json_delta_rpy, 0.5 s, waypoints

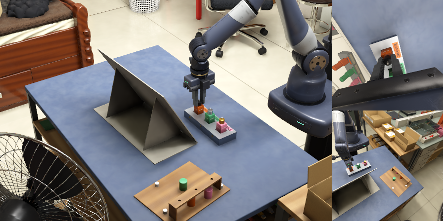R 443 -192 79, -1 1 -100, -100 10 1, 19. Base. Camera 1508 997 1150, -50 -65 -57, -79 61 -1

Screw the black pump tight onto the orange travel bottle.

{"arm": {"position": {"x": 0.2, "y": -0.3, "z": 0.0}, "rotation": {"roll": -0.5, "pitch": -0.2, "yaw": -59.9}, "grip": 0.00}}
